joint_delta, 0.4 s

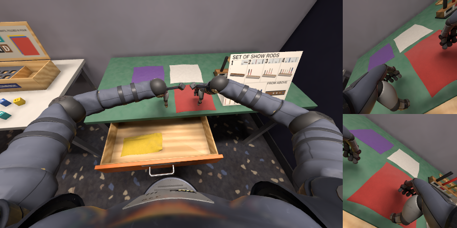R joints 60 47 -69 102 42 -65 57, 592 -187 875, 0 9 -100, 100 2 0, 61, tips 15 9 125, 21 85 125, 4 85 125, -12 85 122, -28 88 109. L joints 72 21 -86 93 38 -75 81, 588 3 874, 0 -9 -100, -100 -2 0, 62, tips 15 -8 125, 21 -85 126, 4 -85 125, -13 -86 122, -27 -88 109. Torso joints 680. Base. Head -3 54. Camera 123 -4 1381, 58 -3 -81, -5 -100 0

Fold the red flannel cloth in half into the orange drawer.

R506504512352569596366501t500500500i500500500m500500500r500499500l500499500 L499359506280503562447501t500499500i500500500m500501500r500501500l500500500 B500500500
